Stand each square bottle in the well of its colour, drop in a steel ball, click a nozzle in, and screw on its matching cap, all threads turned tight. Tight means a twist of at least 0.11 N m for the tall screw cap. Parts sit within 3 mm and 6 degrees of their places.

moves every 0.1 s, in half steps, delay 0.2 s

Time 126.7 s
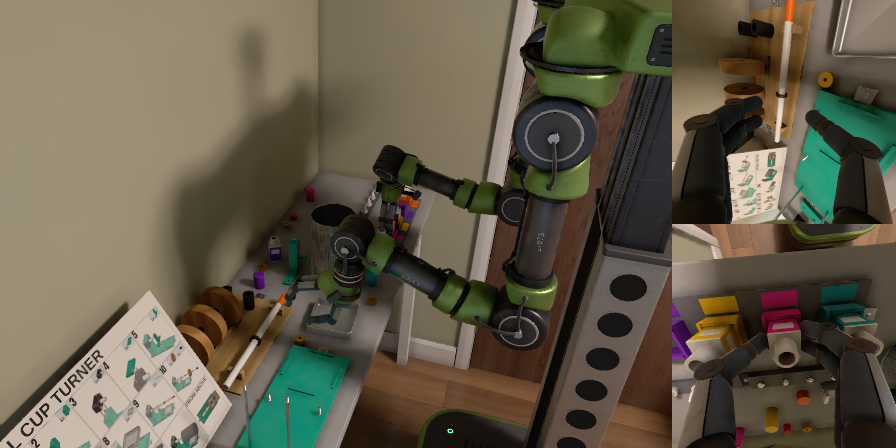C532 R541727609497600495469494405037t500473645i512527647m488527647e616678560 L484708491433571522567571479047t500533645i512469647m488469647e587678453

hold
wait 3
R502496501
R502492501
R502478501
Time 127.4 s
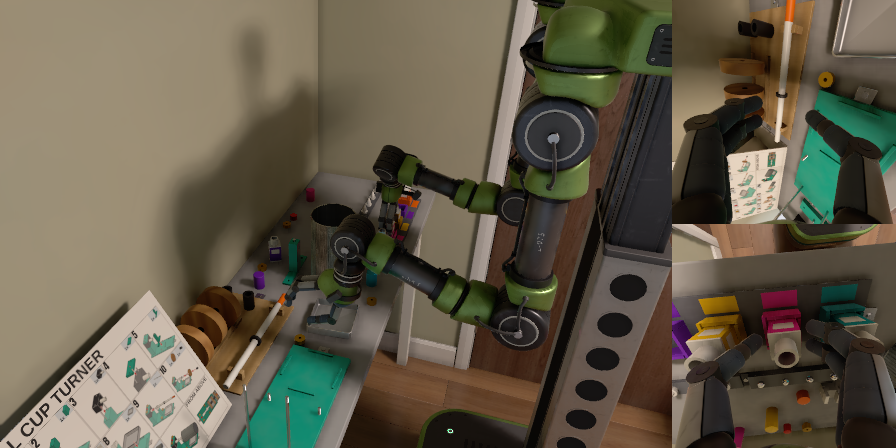C532 R541727609497600495469494405048t500467645i512532647m488532647e616678560 L484708491433571522567571479047t500533645i512469647m488469647e587678453

R502460499
R494444498502498501500
R482434497
R457436491502492499500
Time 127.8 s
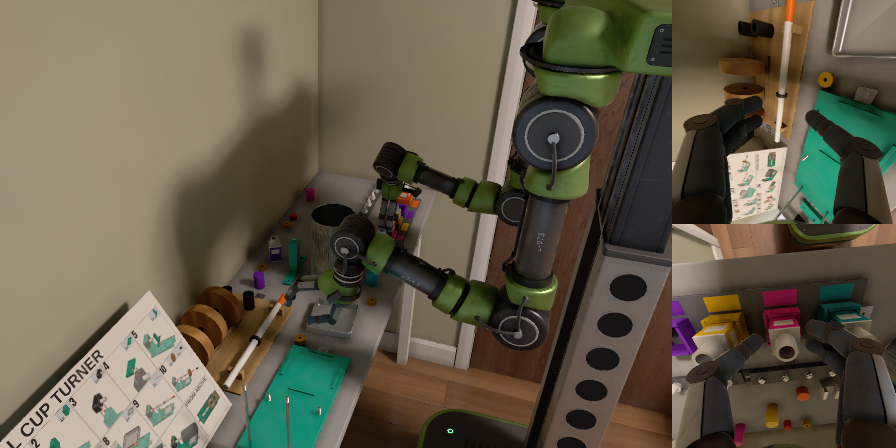C532 R541723609497600495469494405048t500467645i512532647m488532647e615678560 L484708491433571522567571479047t500533645i512469647m488469647e587678453

R426444482503486497500
R399458469501480496500
R378470461501478498500
R367478455500476500500
